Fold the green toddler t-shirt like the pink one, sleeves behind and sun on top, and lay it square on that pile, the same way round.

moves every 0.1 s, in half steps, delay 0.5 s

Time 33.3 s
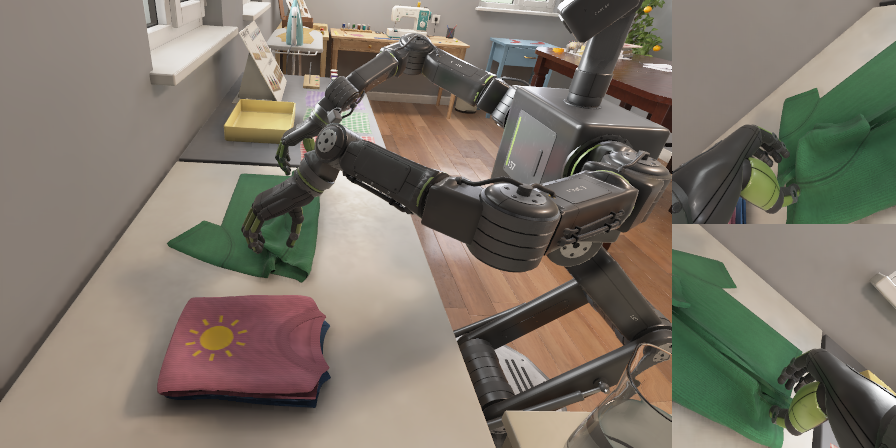C532 R487617496501600500400501496031t515523625i521570625m504570625r487570622l473572609e561551554 L484615409500600500600500505040t515481625i521426625m504425625r487424622l472422609e563568355

R512490521500500503500t500503500i500499500m500499500 L471496526t500497500i500501500m500501500
R514490522500500503500t500506499i500497499m500498500 L469494529500500503500t500493499i500504500m500502500
R512490521500500503500t499496501i500501501m500500501 L469494529500500503500t500502501i500500501m500500501
R510492517500500503500 L474494523t500505501m500501501
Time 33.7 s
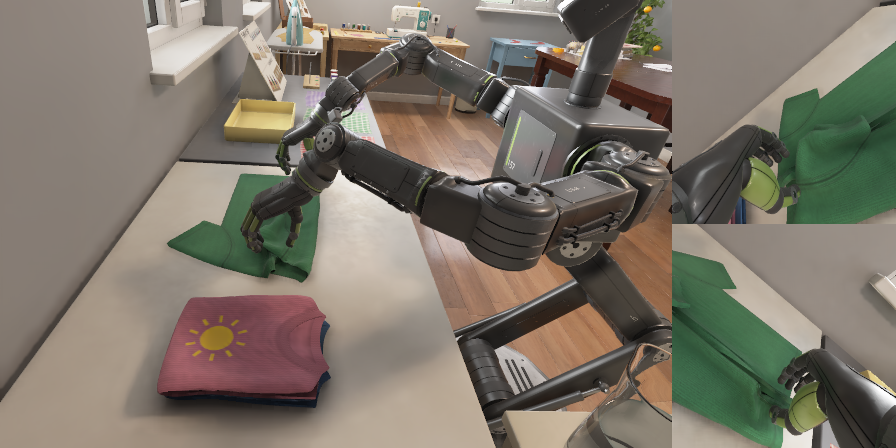C532 R487617497500600500400500496029t515525624i521569625m504569625r487569622l472571609e562551555 L483614410500600500600500505038t515479625i521426625m504426625r488426622l472424609e562567357

R509492514t500495501 L480496518500500503500m500501500
L490496510
hold
hold
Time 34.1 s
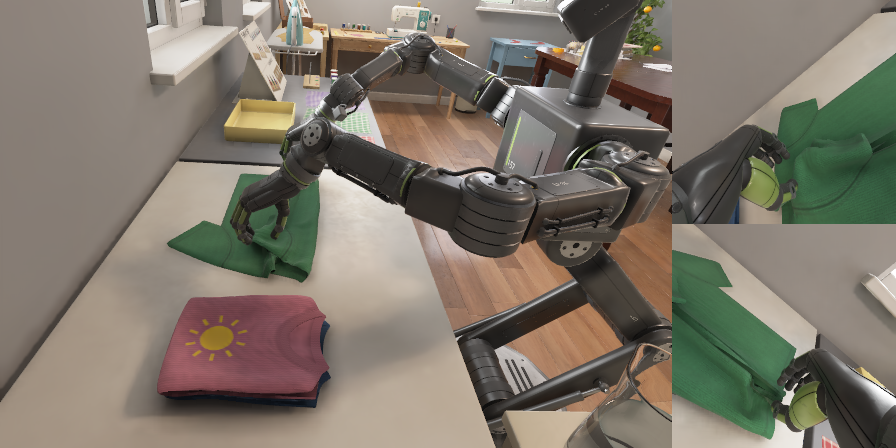C532 R490615501498600500400498496020t515532623i521566625m504567625r487568622l472570609e566551560 L476614416498600500600502505028t515472623i521430625m504428625r488428622l472426609e557568365

hold
hold
hold
L502498497
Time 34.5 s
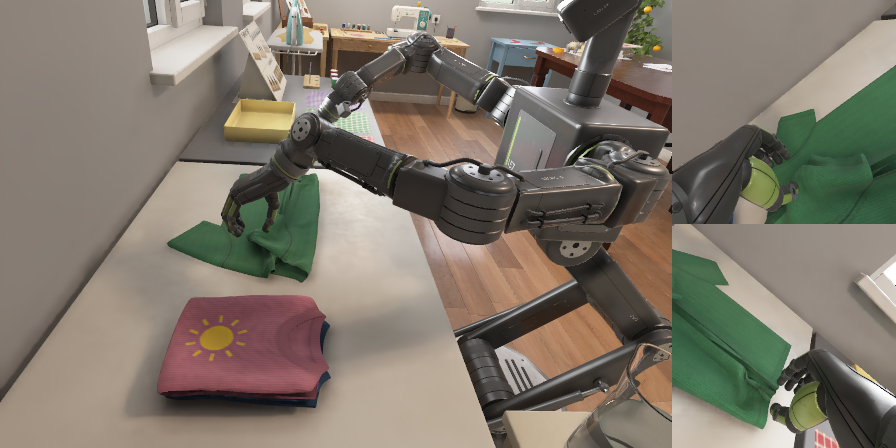C532 R491615504497600500400497496026t515527624i521567626m504567626r487568622l472570609e567551561 L472614419497600500600503505034t515477625i521429626m504429625r488428622l472426609e556568368

hold
hold
hold
R508498496t500489500i500511500m500511500r500510500l500510500 L512498497498500499500t500509500i500491500m500491500r500491500l500491500
R514498495500500497500t500487500i500513500m500513500r500513500l501511500 L525498493500500497500
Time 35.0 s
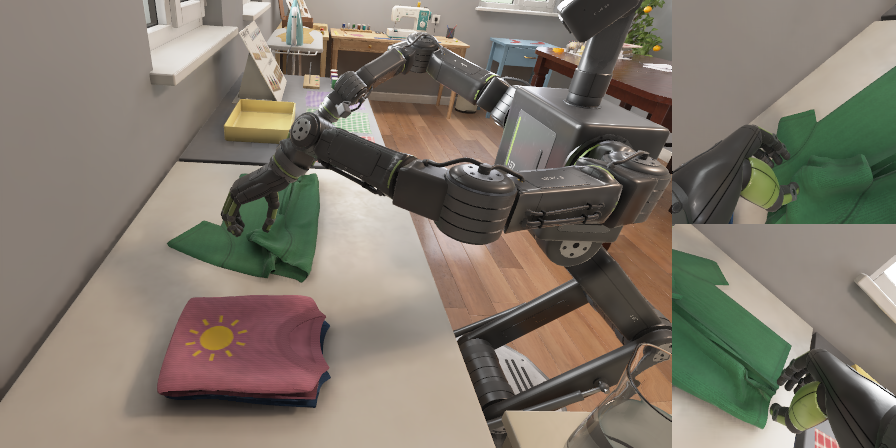C532 R491615504497600500400497496026t515527624i521567626m504567626r487568622l472570609e567551561 L472613419497600500600503505034t515477625i521429626m504429625r488428622l472426609e556568368

R519496494501500496500l501509500 L534496490501500496500
R521496491501500496500l500505500 L540496489500500493500
R523498489499500494500 L545496488500500493500
R523498489499500492500 L547498487500500493500
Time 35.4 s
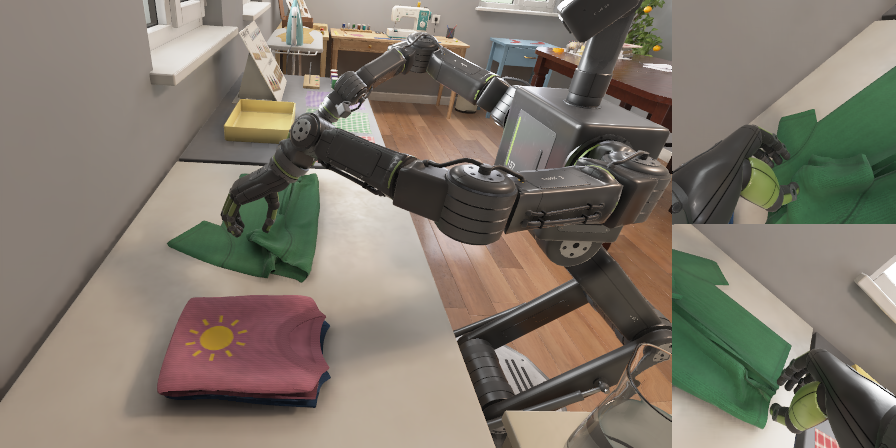C532 R491615503497600500400497496031t515524625i521570626m504570626r487570622l472572609e567551561 L473614418498600500600502505038t515479625i521427626m504426625r488426622l472424609e556568368

R522498486501500491500 L547498487500500490500
R521500485501500491500 L549498486500500490500
R518500486499500492500 L549498486500500490500
R518500486500500490500 L547498487501500491500
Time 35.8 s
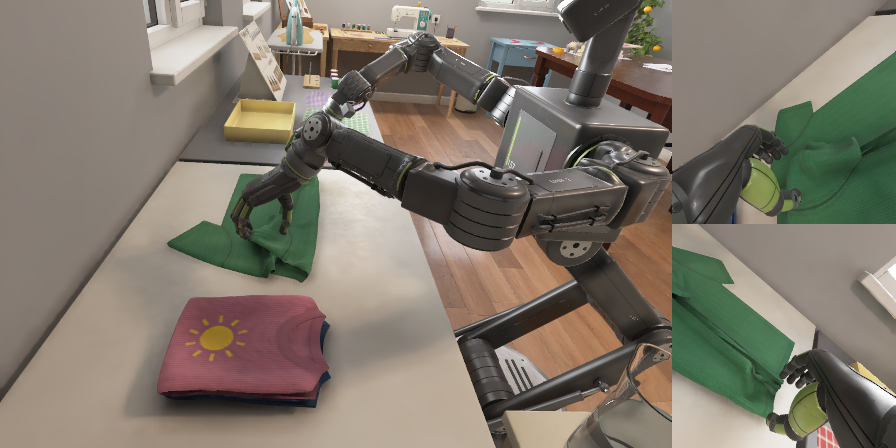C532 R495615502501600500400501496051t515514624i521580626m504580626r487580622l472582609e568550562 L481613416502600500600498505051t515486625i521420626m504420625r488419622l472417609e559567362

R515506486501500491500 L544500487501502491500
R511510485501500491500 L539506487499500492500
R507516490500500493500 L533516489500500493500
R504518495 L525526493501500496500
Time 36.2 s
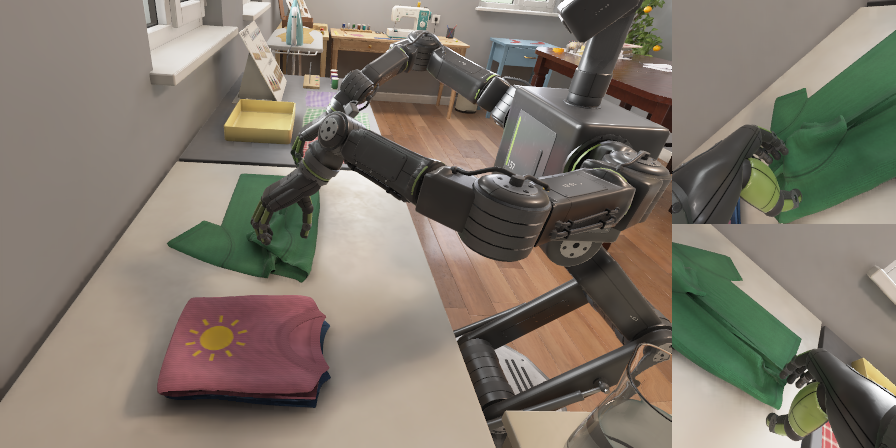C532 R499615499507600500400507496051t515514624i521580626m504580626r487580622l472583609e567549560 L491613414508600500600492505051t515486625i521420626m504420625r488419622l472417609e562566356

R504518498 L515532496500500497500
R503516500 L508528499
R503510500 L504516501
hold
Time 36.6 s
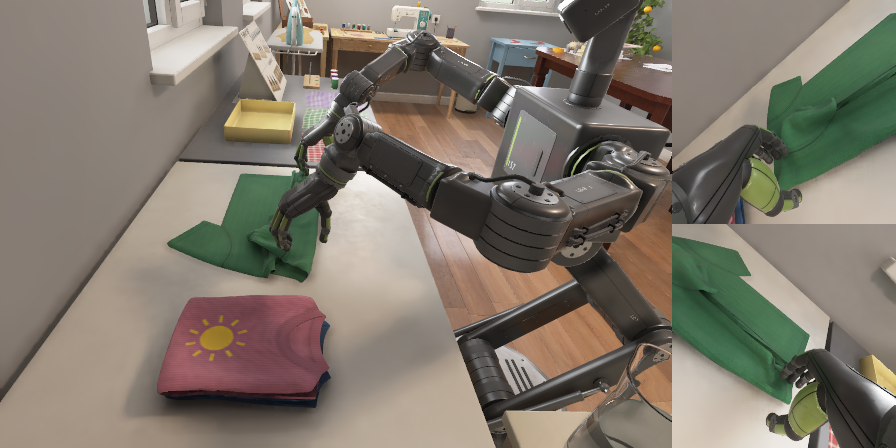C532 R502617497514599501401514496051t515514624i521580626m504580626r487580622l472583609e565550558 L499615411514599500599486504051t515486625i521420626m504420625r488419622l472417609e565566352

hold
hold
hold
L502500501
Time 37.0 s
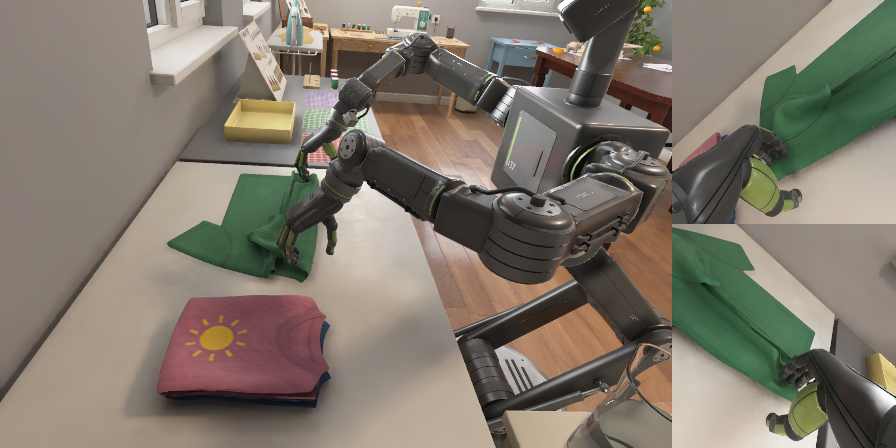C532 R502621496514599501401514496051t515514624i521580626m504580626r487580622l472583609e564551558 L501621411515599500599485504051t515486625i521420626m504420625r488419622l472417609e566569351

R502500501
L503502500
R503500500
R503500500
R503502500 L503500500
hold
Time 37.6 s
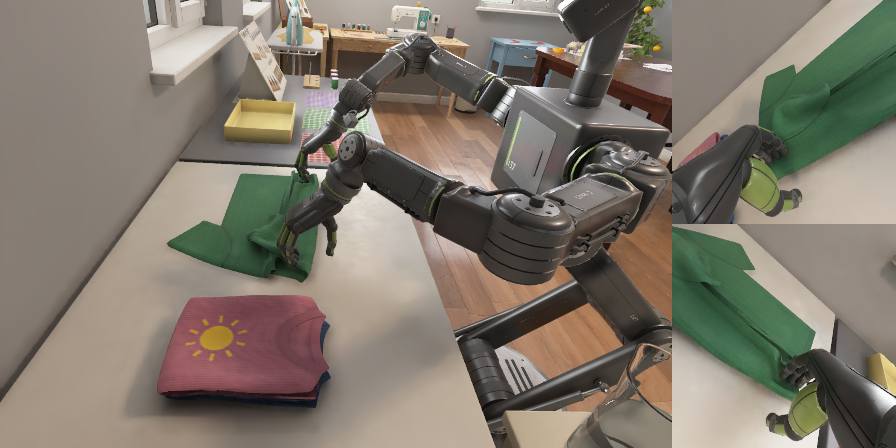C532 R502621496514599501401514496051t515514624i521580626m504580626r487580622l472583609e564551558 L501621411515599500599485504051t515486625i521420626m504420625r488419622l472417609e566569351

L503502500
R503500500
hold
R503502500 L503500500
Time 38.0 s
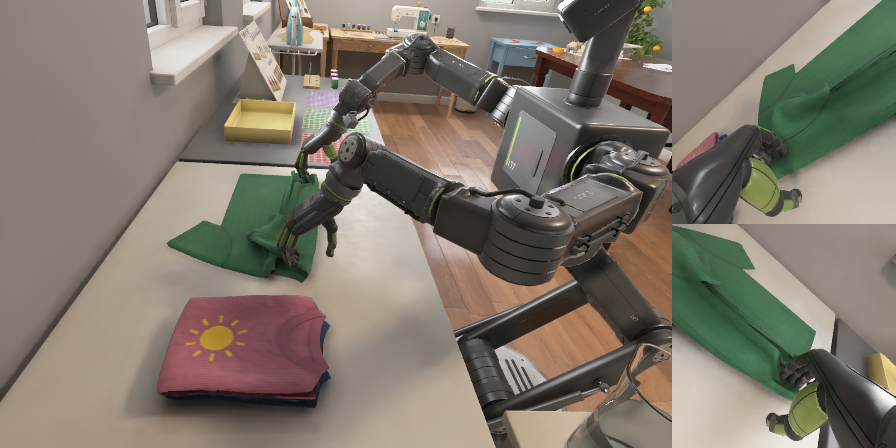C532 R502622497514599501401514496051t515514624i521580626m504580626r487580622l472583609e564551558 L501622411515599500599485504051t515486625i521420626m504420625r488419622l472417609e566569351

hold
Ri500500499
Li500500499
Rm499500499r500501500
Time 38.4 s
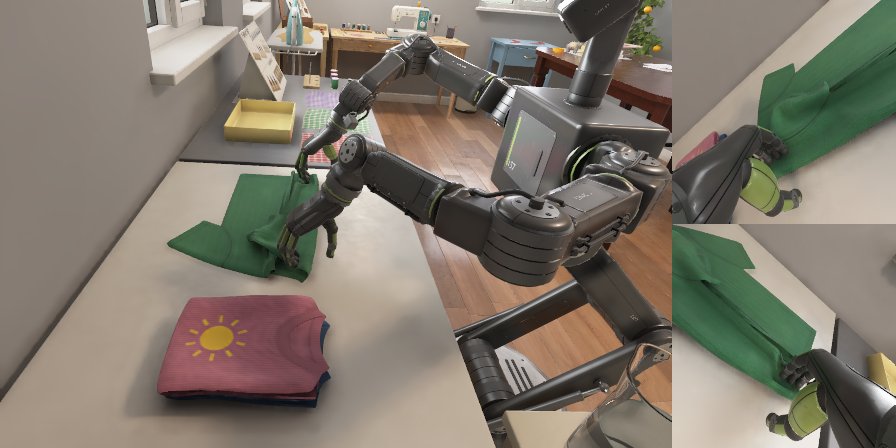C532 R502622496514599501401514496052t515514624i521580626m504580626r487580622l472583609e564552558 L501622411515599500599485504051t515486625i521420626m504420625r488419622l472417609e566570351

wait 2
Ri500499500
R506498499 L507500500
R510498500m500500501 L512500501i500500501m499500501
R514498501 L513498499
R514498501i500500501m501500501 L513498499
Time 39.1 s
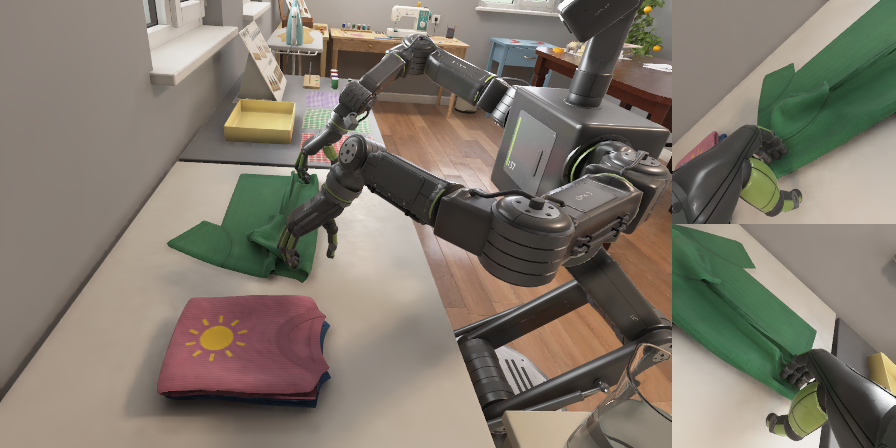C532 R502622496514599501401514496052t515513624i521581625m503580625r487581622l472583609e564552558 L502622411515599500599485504052t515487625i521420625m504420625r488419622l472417609e566570351

R514498501 L514500501
R512500501 L514500501
R513500499 L513500499
R514498501i499499500 L513498499m500500499
R514498501 L514498501m501500499
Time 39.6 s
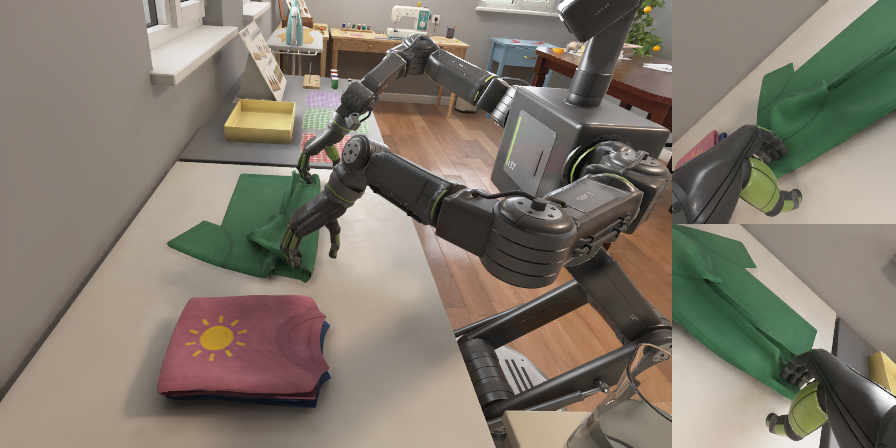C532 R504622496514599501401514496052t515513624i521580625m504580625r487581622l472583609e565552559 L503622411515599500599485504052t515487625i521419626m504420626r488419622l472417609e567570350

R513500499 L514498501
R510500500m500500499
Ri500499499
Ri501499499
